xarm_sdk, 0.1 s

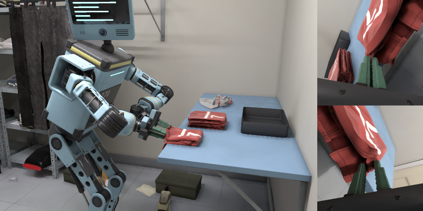R 447 -94 856, 95 10 -29, 30 -23 92, 18. L 436 51 852, 95 -6 -29, -30 -25 -92, 3. Base. Camera 839 -1424 1361, -29 92 -25, 95 30 0
right.set_servo_cartesian([446.8, -93.8, 855.9, 107.4, -14.4, 91.5])
right.set_gripper_position(138)
left.set_servo_cartesian([436.4, 51.4, 851.9, -107.6, -15.0, -88.7])
left.set_gripper_position(27)
base.move(0.0, 0.0, 0.0)

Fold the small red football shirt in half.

right.set_servo_cartesian([448.1, -94.4, 858.9, 107.3, -14.4, 91.5])
right.set_gripper_position(137)
left.set_gripper_position(17)
